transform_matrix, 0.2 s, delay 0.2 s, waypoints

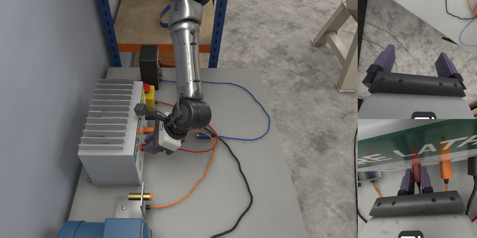R 213 -583 947, 0 -62 -79, -100 -1 0, 18. L 478 -50 1308, 11 -30 -95, -95 -32 -1, 94. Camera 622 -512 1569, -63 1 -78, 0 100 1
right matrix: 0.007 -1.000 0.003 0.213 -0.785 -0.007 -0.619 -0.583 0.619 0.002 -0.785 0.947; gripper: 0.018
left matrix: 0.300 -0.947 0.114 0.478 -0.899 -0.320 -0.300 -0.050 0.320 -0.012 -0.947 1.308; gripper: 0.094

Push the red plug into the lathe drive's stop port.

right matrix: 0.006 -1.000 0.002 0.215 -0.764 -0.006 -0.645 -0.601 0.645 0.002 -0.764 0.951; gripper: 0.000
left matrix: 0.299 -0.947 0.114 0.478 -0.897 -0.320 -0.304 -0.055 0.325 -0.011 -0.946 1.308
